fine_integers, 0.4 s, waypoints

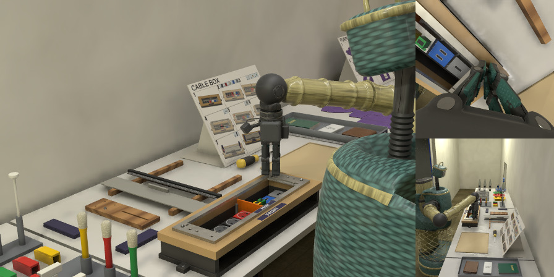R 568 -139 95, 0 -1 -100, 70 -71 0, 8. Base. Camera -621 964 698, 77 -57 -30, -60 -80 -2
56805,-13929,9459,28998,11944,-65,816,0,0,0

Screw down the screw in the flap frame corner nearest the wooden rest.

56959,-14212,9424,30621,6853,-85,0,11,4,1
